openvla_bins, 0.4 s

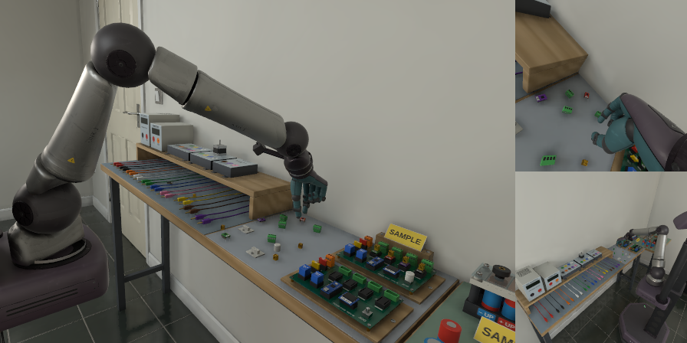R 117 104 826, -3 96 27, 57 -21 79, 9, tips 15 30 124, 15 64 125, 7 43 74, -10 40 66, -21 39 60. Base. Camera 375, 6 -97 -24

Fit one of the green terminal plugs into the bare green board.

109 133 161 132 91 118 24 128 128 128 128 128 128 128 128 128 128 128 128 128 128 128 128 128 128
